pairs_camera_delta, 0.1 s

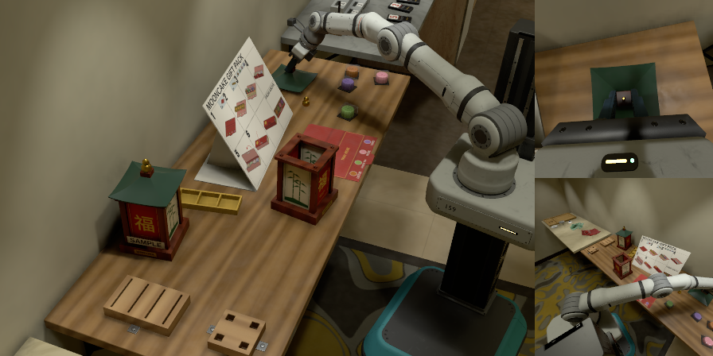R 82 -394 2387, -44 54 72, 47 -55 69, 25. Base. Camera 1242, 1 -78 -62

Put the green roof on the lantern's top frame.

position x=+0 y=-26 z=-22 rotation rx=+0.0 ry=-1.0 rz=-0.7 grip=-25 | base forward=+0 left=+0 turn_left=+0.0
